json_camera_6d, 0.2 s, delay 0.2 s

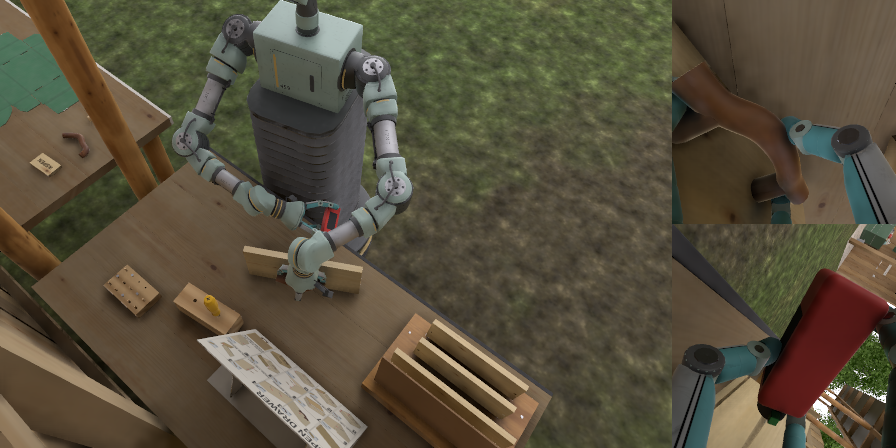R -33 9 1531, 89 34 31, 43 -35 -83, 76, tips 0 -9 144, 58 39 150, -44 40 151. L -107 193 1403, -14 49 86, -13 85 -51, 80, tips 0 3 144, 58 -31 147, -64 -41 147. Base. Camera 2141, 2 -52 -86
{"right": {"position": [-0.033, 0.009, 1.531], "rotation": [0.170, -0.873, 0.457, 0.427, -0.353, -0.833], "gripper": 0.076, "thumb": [0.000, -0.009, 0.144], "index": [0.058, 0.039, 0.150], "middle": [-0.044, 0.040, 0.151]}, "left": {"position": [-0.107, 0.193, 1.403], "rotation": [0.981, 0.185, 0.052, -0.133, 0.851, -0.507], "gripper": 0.080, "thumb": [0.000, 0.003, 0.144], "index": [0.058, -0.031, 0.147], "middle": [-0.064, -0.041, 0.147]}, "base": [0.000, 0.000, 0.000]}

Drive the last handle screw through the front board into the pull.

{"right": {"position": [-0.034, 0.013, 1.529], "rotation": [0.181, -0.872, 0.455, 0.424, -0.348, -0.836], "gripper": 0.062, "thumb": [0.000, 0.023, 0.117], "index": [0.038, 0.016, 0.152], "middle": [-0.028, 0.010, 0.150]}, "left": {"position": [-0.106, 0.192, 1.406], "rotation": [0.981, 0.179, 0.070, -0.119, 0.854, -0.507], "gripper": 0.066, "thumb": [0.000, -0.025, 0.121], "index": [0.030, -0.018, 0.149], "middle": [-0.035, -0.018, 0.151]}, "base": [0.000, 0.000, 0.000]}
